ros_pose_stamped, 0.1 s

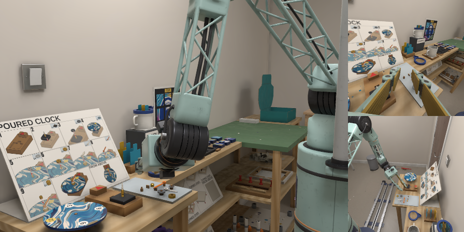R 493 453 909, 71 -54 -45, -64 -76 -9, 42. Camera -109 1240 1212, 54 -83 -14, -84 -54 -1
pose: {position: {x: 0.4933, y: 0.4529, z: 0.9086}, orientation: {x: 0.791, y: -0.312, z: 0.506, w: 0.144}}
gripper: {position: 0.0419}

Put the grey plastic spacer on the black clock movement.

pose: {position: {x: 0.4814, y: 0.4236, z: 0.8889}, orientation: {x: 0.848, y: -0.216, z: 0.472, w: 0.105}}
